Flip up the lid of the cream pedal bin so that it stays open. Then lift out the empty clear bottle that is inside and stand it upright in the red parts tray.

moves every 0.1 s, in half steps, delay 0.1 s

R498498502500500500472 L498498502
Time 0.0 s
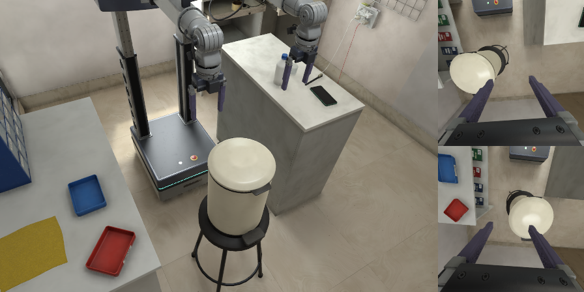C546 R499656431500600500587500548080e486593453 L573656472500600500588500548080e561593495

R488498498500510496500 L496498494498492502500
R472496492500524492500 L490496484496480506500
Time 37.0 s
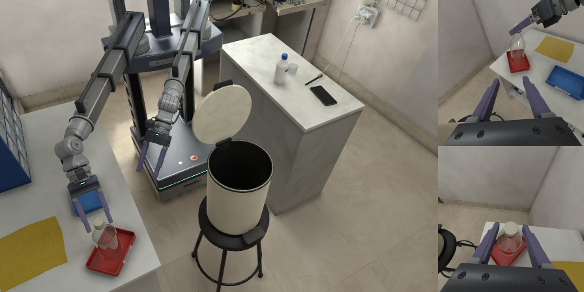C546 R423708362539562432413500450056e400669430 L448708411474562426406500534052e468669483

hold
R496492510496500498500
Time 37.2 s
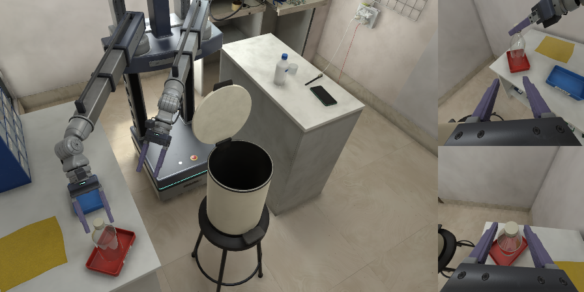C546 R423708362539562432413500450058e400669430 L448708411474562426406500534052e468669483

R488482526492500496500
R473468548486500492500
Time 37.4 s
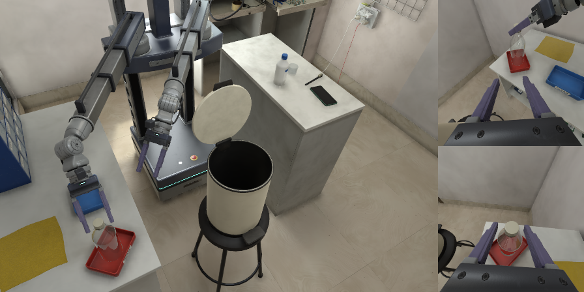C546 R423708362540561432414500450058e400669430 L448708411474562426406500534052e468669483

R463454569480500488500
R455448583476500488500
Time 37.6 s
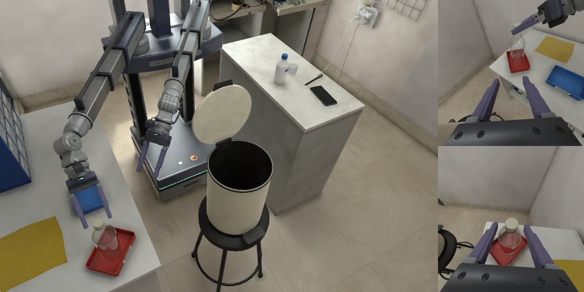C546 R421706366541558429413500450058e397669435 L448708411474562426406500534052e468669483

R451448587478500488500
R457462577484500492500
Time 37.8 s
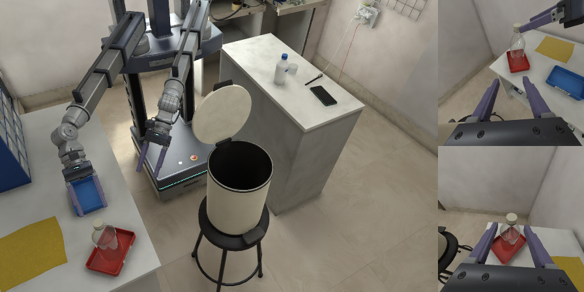C546 R416701374543551425413500450058e392669445 L448708411474562426406500534052e468669483

R467478560
R481492538
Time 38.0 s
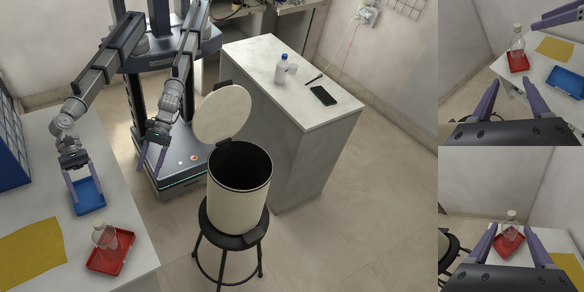C546 R412697381545545422413500450058e388669455 L448708411474562426406500534052e468669483

hold
hold
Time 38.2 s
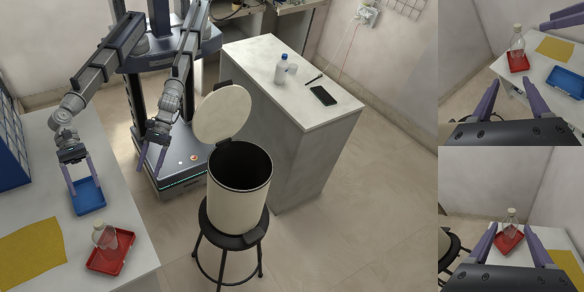C546 R409696386545543422413500450058e386669459 L448708411474562426406500534052e468669483

hold
hold
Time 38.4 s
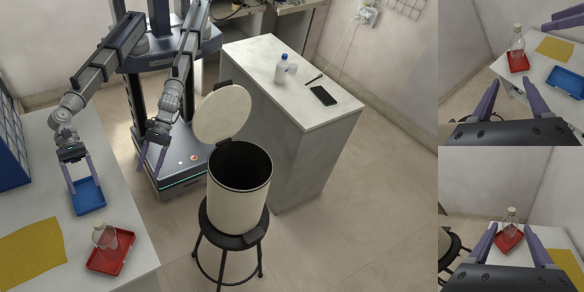C546 R409696386545544422413500450058e385669460 L448708411474562426406500534052e468669483

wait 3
R500496504
hold
hold
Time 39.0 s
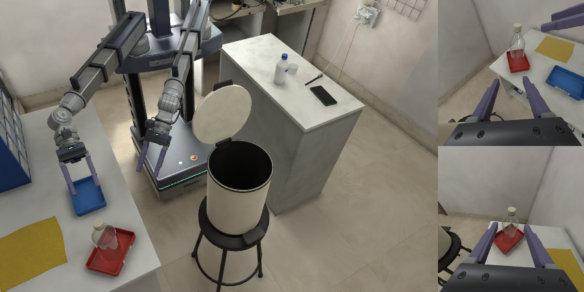C546 R409697386545544422413500450058e385669460 L448708411474562426406500534052e468669483

hold
hold
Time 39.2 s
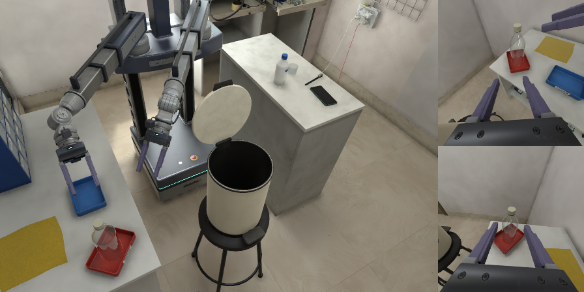C546 R409696386545544422413500450058e385669460 L448708411474562426406500534052e468669483

hold
hold
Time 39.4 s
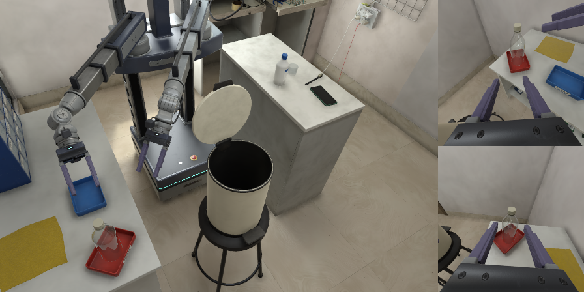C546 R409697386545544422413500450058e385669460 L448708411474562426406500534052e468669483

hold
hold
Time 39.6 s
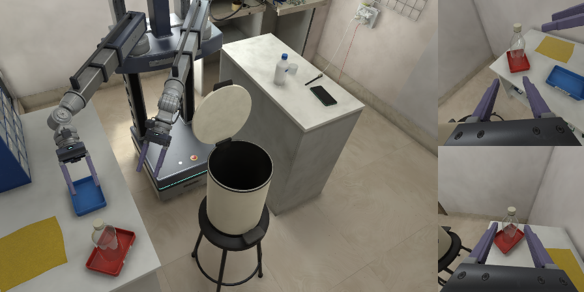C546 R409697386545544422413500450058e385669460 L448708411474562426406500534052e468669483

hold
hold
